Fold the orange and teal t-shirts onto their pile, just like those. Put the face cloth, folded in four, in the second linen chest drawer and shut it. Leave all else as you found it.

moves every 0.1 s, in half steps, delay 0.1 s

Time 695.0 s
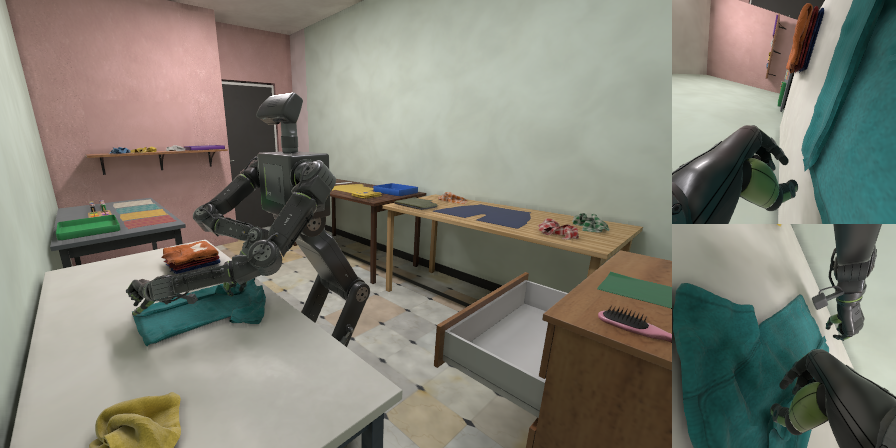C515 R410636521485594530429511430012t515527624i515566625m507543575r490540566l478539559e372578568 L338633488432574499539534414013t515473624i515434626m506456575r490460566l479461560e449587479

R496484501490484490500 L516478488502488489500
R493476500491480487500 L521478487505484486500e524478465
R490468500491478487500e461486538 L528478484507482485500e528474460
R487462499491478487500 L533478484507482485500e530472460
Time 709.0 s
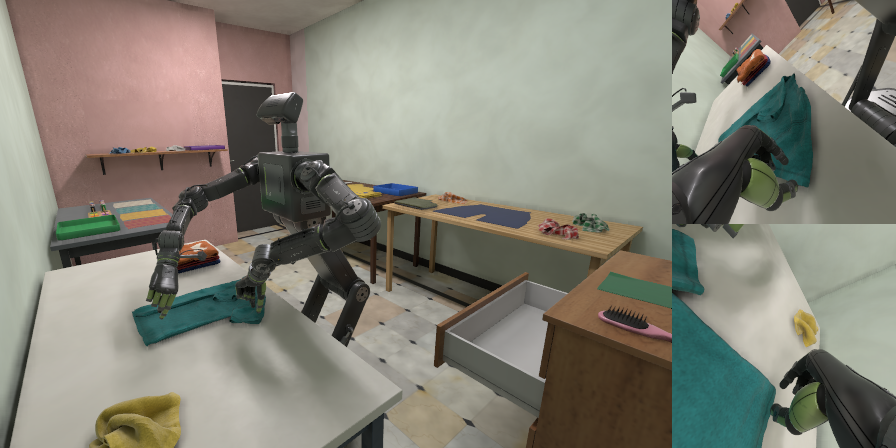C515 R369628470467592479555501416013t515527624i515566625m507544574r490540566l479539559e359561571 L435633487496600496563500422013t515473624i515434626m506456575r490460566l479461560e517552455

R482530479494494505500 L499514508498514501500
R486530481495494504500 L499512508498512501500
R488526484496496505500 L500510507498512501500
R494514492
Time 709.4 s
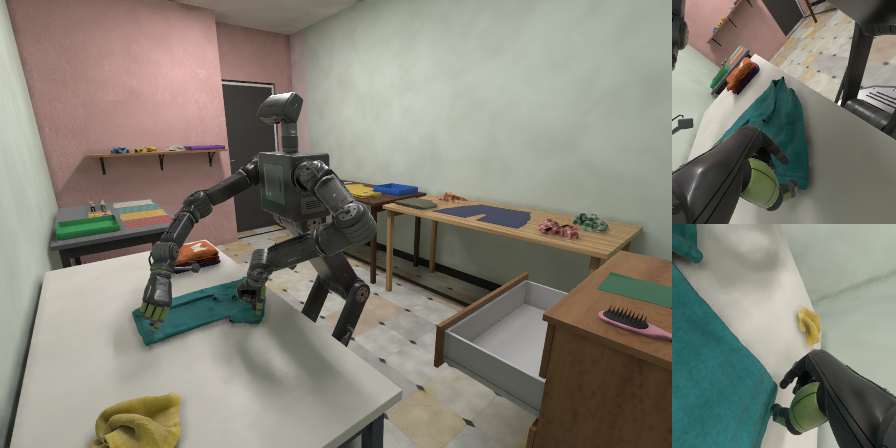C515 R365636464465590474559499419013t515527624i515566625m507544574r490540566l479539559e365566567 L435636488494600496554499416013t515473624i515434626m506456575r490460566l479461560e514555455

R500502500498498501500 L500500503498502501500
hold
R501498504
hold
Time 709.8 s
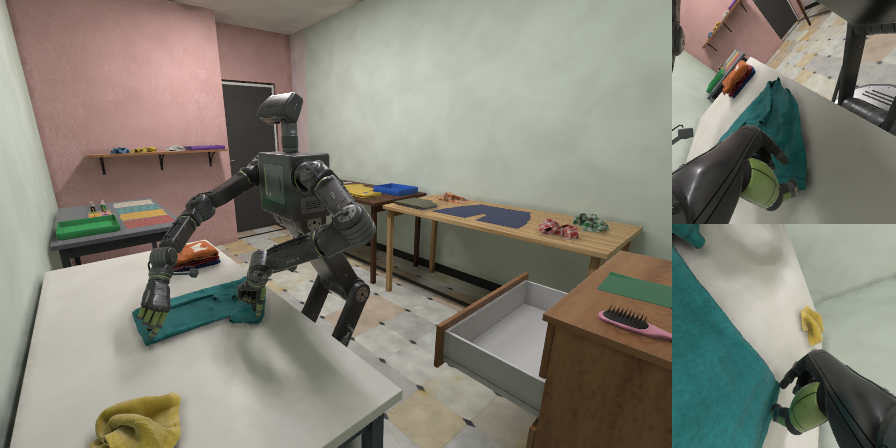C515 R364638463464589473560500420013t515527624i515566625m507544574r490540566l479539559e367568565 L435637488493600495551499414013t515473624i515434626m506456575r490460566l479461560e514556455

R500498503 L500500503
R500508503 L498510504
R498520504 L496520505
R499524506 L495526506
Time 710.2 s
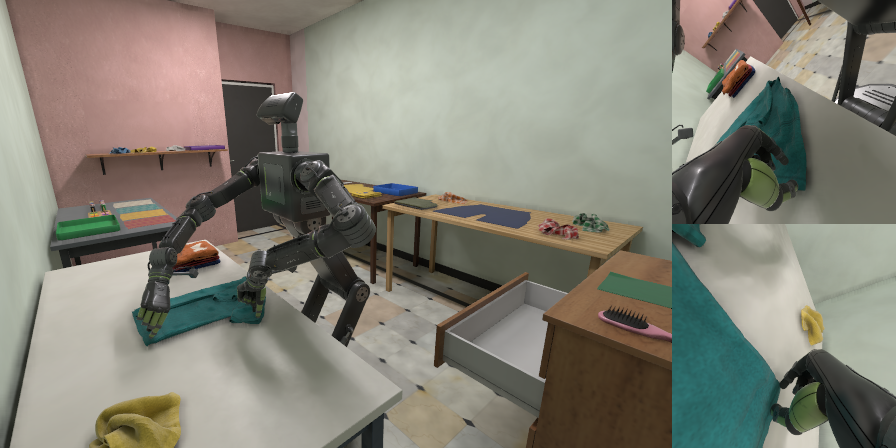C515 R364639463464589473560500420013t515527624i515566625m507544574r490540566l479539559e368568565 L435638489493600495551499414013t515473624i515434626m506456575r490460566l479461560e513556455

R499522506 L495526506
R498516504 L496518505
R499512506 L501510502
Rt501501500
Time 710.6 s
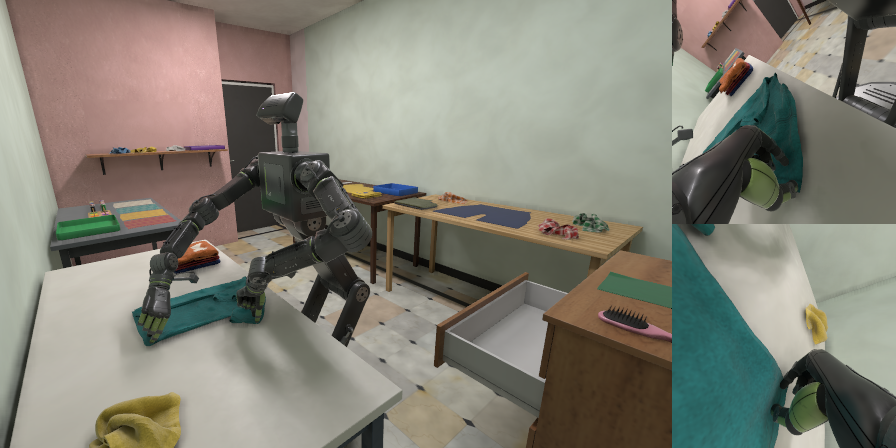C515 R364643463464589472560499420012t514527624i515566625m507544574r490540566l479539559e370571564 L434642490493600495551499414012t515473624i516436625m506456575r490460566l479461560e511559455

R501508504t502505499i501496499m500499499r500500499l500500499 L502506499t500499500
Rt502509498i501492498m500500497r500500497l500500497 Li499497500
Rt502511498i501490498 L501504502
R499506506i501492498m500500497r500500497l501500497 L501504502i499497501
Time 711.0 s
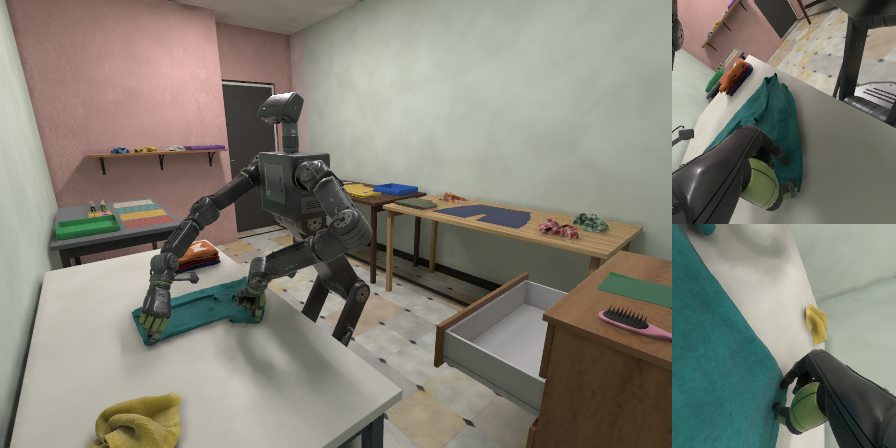C515 R364643463464589472560499420007t514531623i515564624m507544573r490540565l479539558e371571564 L434643489493600495551499414012t515473624i515435625m506456575r490460566l479461560e511559455

Rt502504499i501496499m500500497r500500497 Li499497501
Rt501500500i500500501m500500497r500500497l501501498 Lt501499501
Rt501497501i500503501m500500497r500500497l500500498
Rt500496502i499503502m500500497r500501498l500501498 Li500496501
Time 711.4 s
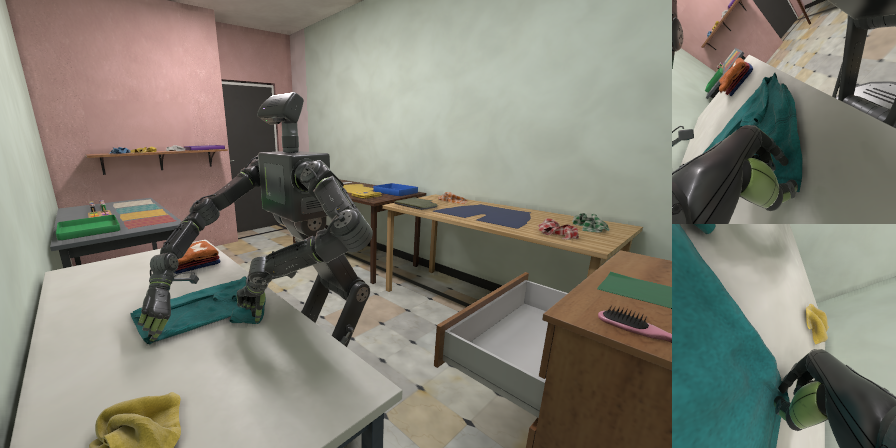C515 R364643463464589472560499420000t515538622i516557623m507544569r490540561l479540555e371571564 L434642489493600495551499414012t515473624i515435625m506456575r490460566l479461560e511559455

Rm500500499r499502499l500501500 L501504502t501500500
Ri499504501m500500501r499501501l500500501
Rm499500503r500500502l500499502
Rt501500500i500502501r500500503l500499503 Lt500495499i499502500
Rt502510497i501491498l500500502 Lt500494500i500505500
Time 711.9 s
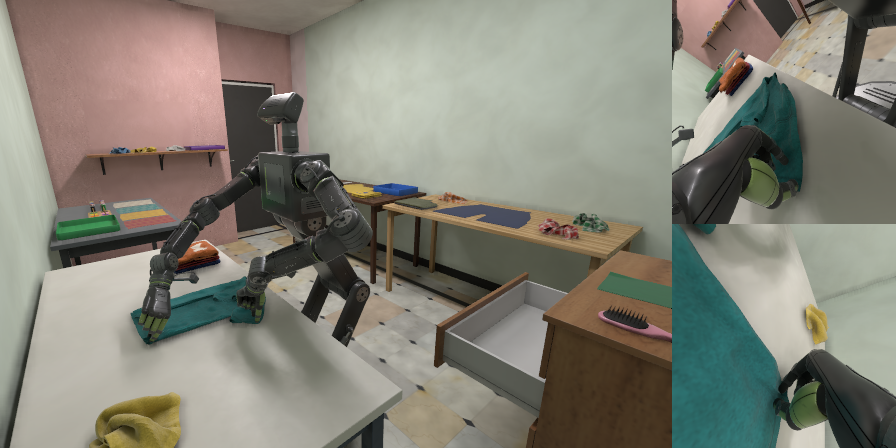C515 R364643463464589472560499420001t514536623i516558623m506544569r490541561l479540555e371571564 L434642489493600495551499414012t515472625i515434626m506456575r490460566l479461560e511559455

Rt504523491i504479492m500500499r500500499l500501500 Li500505500
Rt505532483i506470483m500500497r500500497l501501498 Lt500496500i501506500
Rt505531484i506471484 Lt500495500i501506500
Rm500500497r500501497l500501498 Lt500495500i501506500
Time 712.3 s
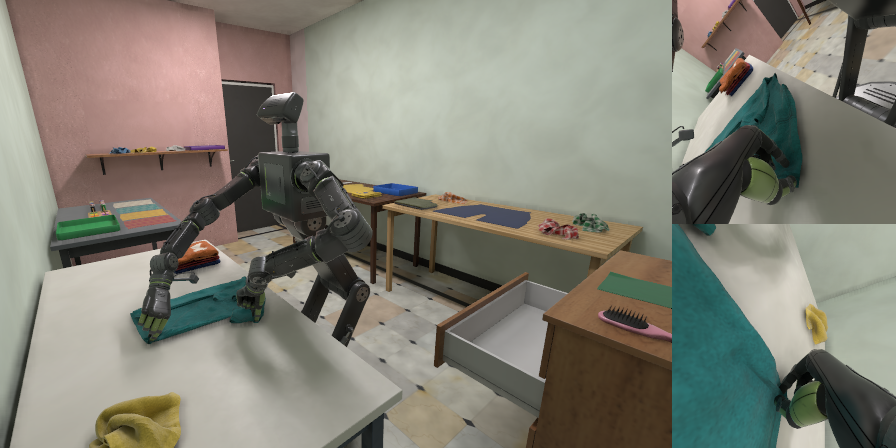C515 R364643463464589472560499420000t515540622i517555623m506544568r490541560l479541555e371571564 L434642489493600495551499414004t515467625i515439626m506456574r490460566l479461560e511559455

Ri506471483m500500497l500500498 L503504500t500495500i501506500
Rt505532483i507469482m500500497r500501497l500500498 Lt501494500i501507500
Rm500501498l500501498 Lt501494499i501507499
Rm500501498l500501498 Lt500493499i501507498
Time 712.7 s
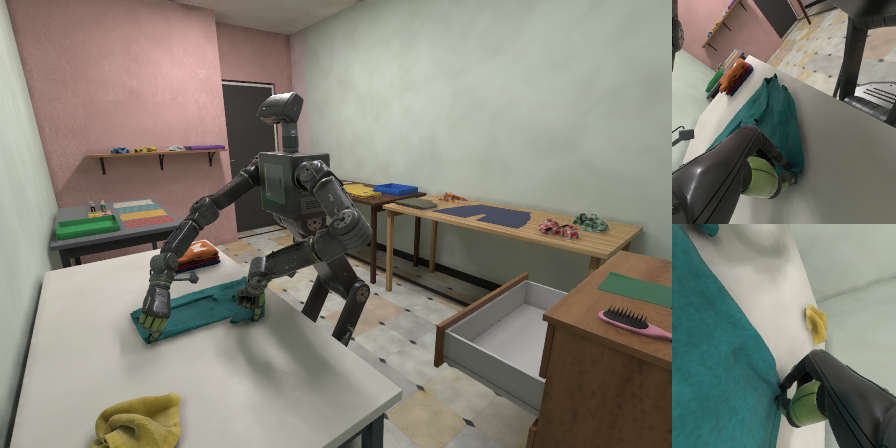C515 R364643463464589472560499420000t515540622i516555624m506544564r490542557l478541553e371571564 L434642490493600495551499414000t515461625i516445626m506456574r490460566l479461560e511559455

R499506506r499501499 Lt500493499i500503499
Lt501486495i502514495m500500499r500500499l500500499
Lt504473487i506529486m500500497r500500497l500500497
R499504506 L501502502t506461477i509541475
Lm500500497r500500497l501500497
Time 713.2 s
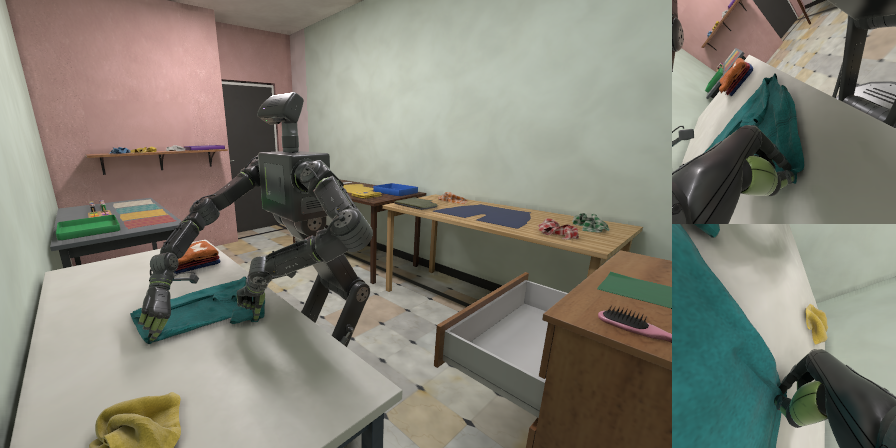C515 R364643463464589472560499420000t515540622i516555624m506545563r490543556l478542551e371571564 L434642489493600495551499414000t514460625i516446626m506456573r490460565l479461558e511559455

R499506506 L501504502m500500497r500500497
Lm500500497l501499498
Lm500500497r500500497l500500498
Lm500500497l500500498
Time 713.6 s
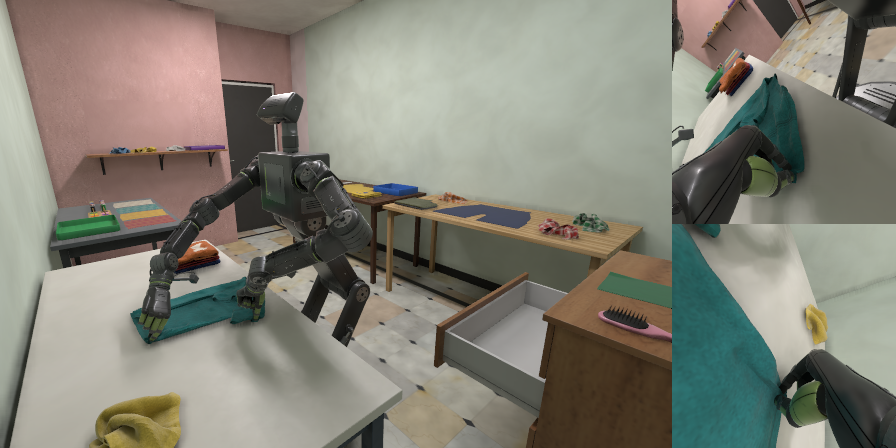C515 R364643463464589472560499420000t515540622i516555624m506545563r490543556l478542551e371571564 L434642489493600495551499414000t514459625i516446626m506456569r490460561l479460555e511559455

Lm500500497r500499497l500500498
Lm500500497l500499498
Lm500500497
Lr499499499l500499499
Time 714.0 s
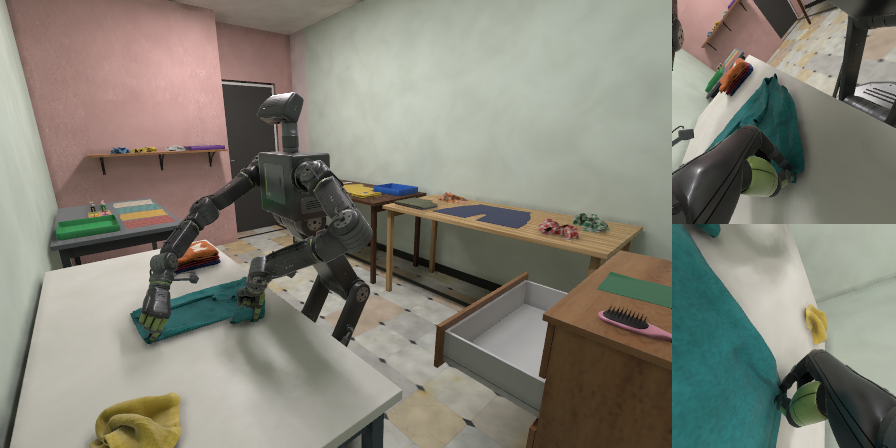C515 R364643463464589472560499420000t515540622i516555624m506545563r490543556l478542551e371571564 L434642489493600495551499414000t514459625i516446626m506456565r490460558l479460553e511559455

Lm500499498l500499499
Lr500499499
Lr500499499
Lr500498499
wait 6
R499500508499498498500 L499492506499498498500
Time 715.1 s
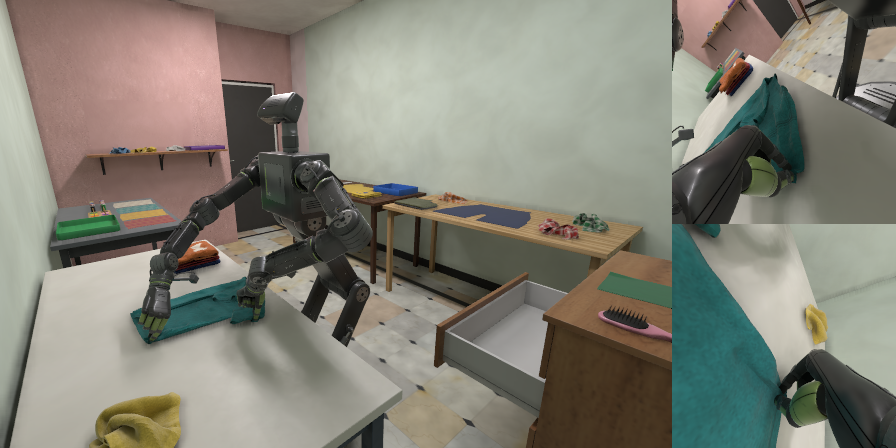C515 R364643463464589472560499420000t515540622i516555624m506545563r490543556l478542551e371571564 L434642489493600495551499414000t514459625i516446626m506455563r490457556l478458551e511559455

R497492512496498498500 L497480510496498498500
R495484514494496499500 L492466513495498496500
R493476515492496499500t504530485i506471484 L492458516494496495500
R495474514489496498500t503523490i504477489m500500499r500501499l500500499 L492458516493496498500
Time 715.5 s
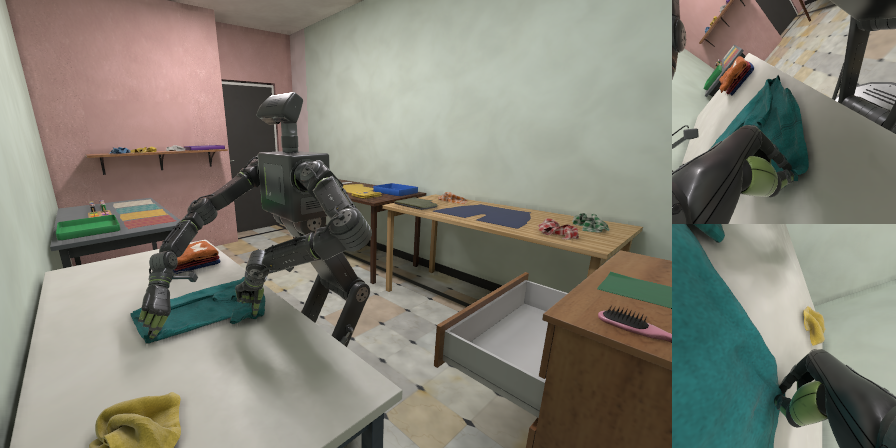C515 R363641464466588468562496421000t515541622i516555624m506545563r490543556l478542551e368572567 L433638491495600493552496415000t514459625i516446626m506455563r490457556l478458551e511558454

R495476514489494498500t502515495i503485494 L493458518493498498500
R495480511492494499500t502514495i502485494 L493462515495498496500
R496482508494496499500 L494470512498498497500
R499488506 L496482508499498498500
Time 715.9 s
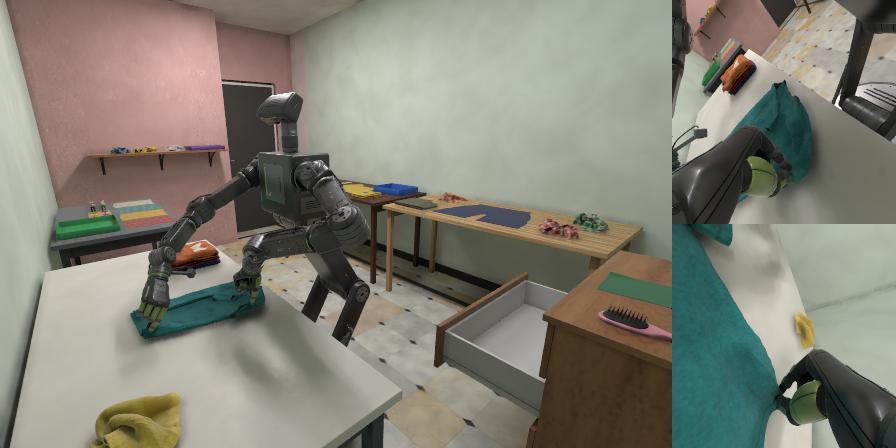C515 R362637466468586461564490424000t515540623i516556624m506545562r490543555l478542550e364572573 L431630494498599488554491416000t511456623i517447626m506455563r490457556l478458551e510556454

R501494504499500498500m500500501l501500501 Lt510465480
hold
hold
hold
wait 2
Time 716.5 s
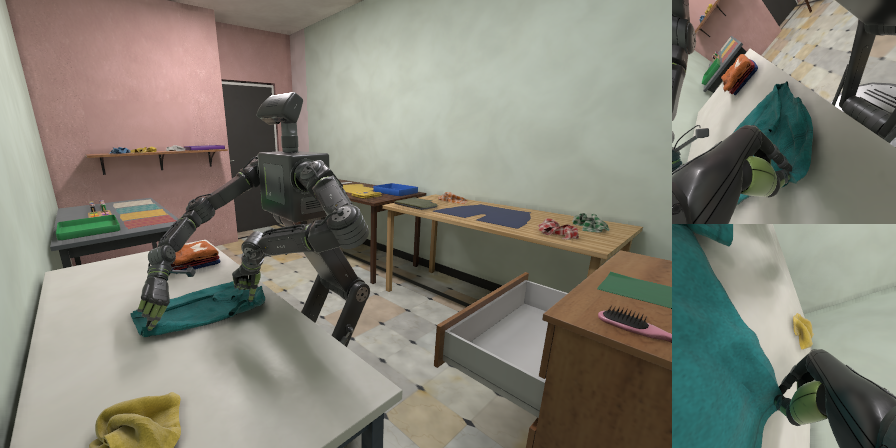C515 R362636466469586460565489424000t515540623i516556624m506545563r490544555l478542551e363572574 L431628494498599488554491416000t510456623i517448626m506455563r490457556l478458551e509556453

R498494507497498500500 L491488514496498498500
R494488512494496499500 L483476527493496498500
R492488516492496499500 L476470535492496499500
R490488517490496497500 L473472537490496497500
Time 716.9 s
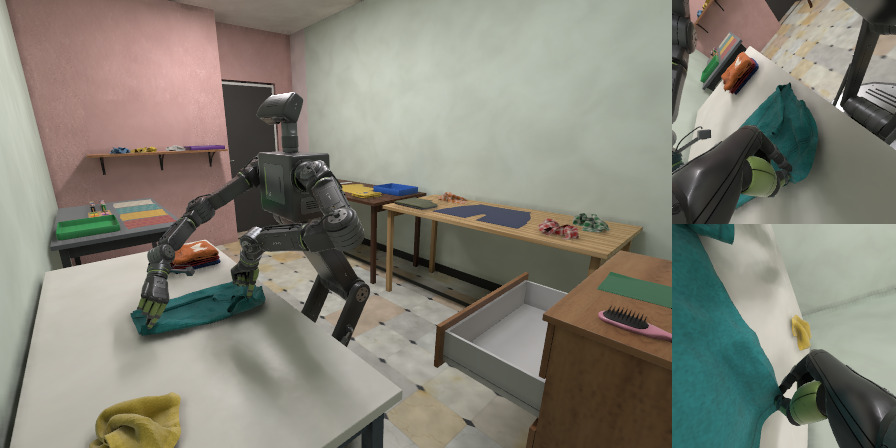C515 R361635467470586458566487426000t515540623i516556624m506545563r490544555l478542551e362573576 L429626497500599486555489417000t510456623i517448626m506455563r490457556l478458551e507557453

R490488517489494495500 L472474540491496494500
R489488518489494495500 L470476544491496494500
R490492520490494497500 L468482548490494497500
R487494519490494497500 L467486549489494495500
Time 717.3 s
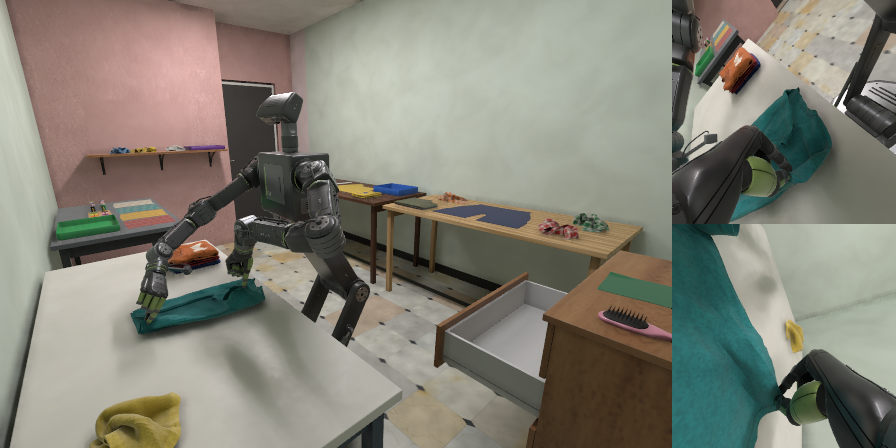C515 R359633470474583451568480429000t515540623i516556624m506545563r490544555l478542551e361576581 L423621505503598480557481420000t510455623i517448626m506455563r490457556l478458551e495562452

R487496519488492497500 L465490550489494495500e409524512
R485496521486492495500 L463494552489494495500
R485498521489494495500 L463500552488494494500
R485502521492494499500 L466506552487494492500
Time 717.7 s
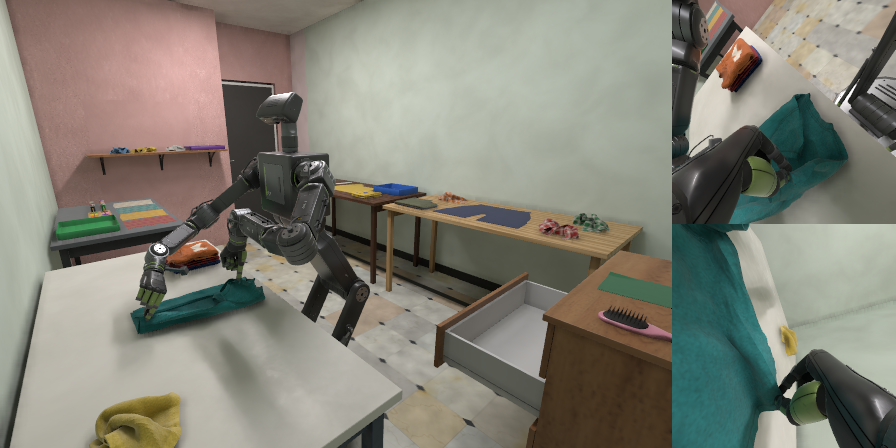C515 R356632474480579442571471436000t515540623i516556624m506545563r490544555l478542551e362581586 L415619516509595471560472425000t510455623i517448626m506455563r490457556l478458551e477568455

R488506521493494498500 L465516550485494493500
R487510519493496498500 L467524549488494494500
R489514518493496498500 L468530548488494494500
R490514517493496498500 L470534544488494494500
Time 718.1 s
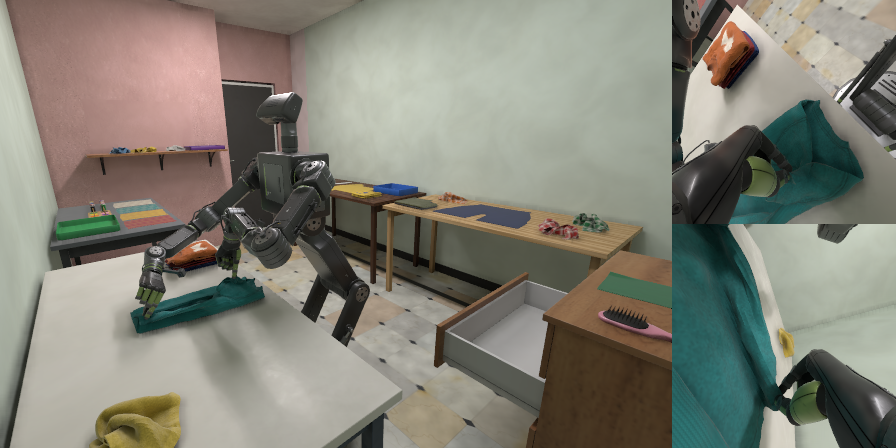C515 R352634478483576437573467440000t515540623i516556624m506545563r490544555l478542551e364585589 L407623526516592463561462431000t510456623i517448626m506455563r490457556l478458551e457574463

R491514514494496499500 L472536540489496495500
R491516514494496499500 L476538538492496496500
R492516513496496498500 L478538534492496496500
R494512512496498498500 L481534529492496496500
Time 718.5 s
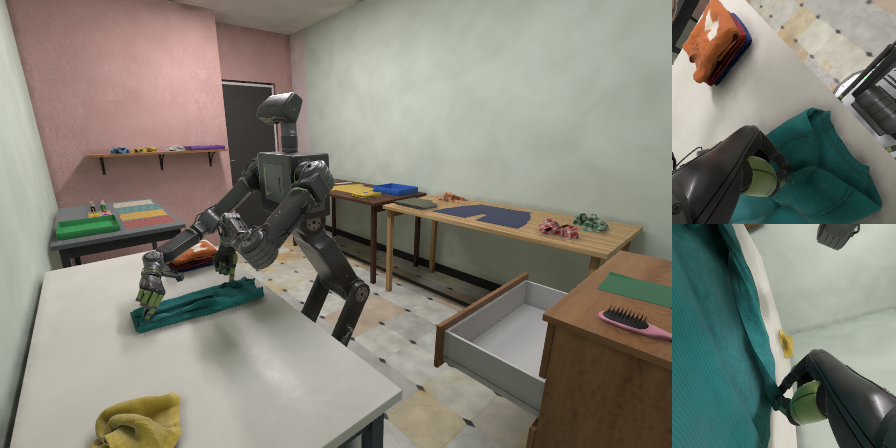C515 R350638481486573433574463444000t515540623i516556624m506545563r490544555l478542551e366588589 L402632534521588457562454436000t510456623i517448626m506455563r490457556l478458551e446579474

R498506507 L490520517
hold
hold
hold
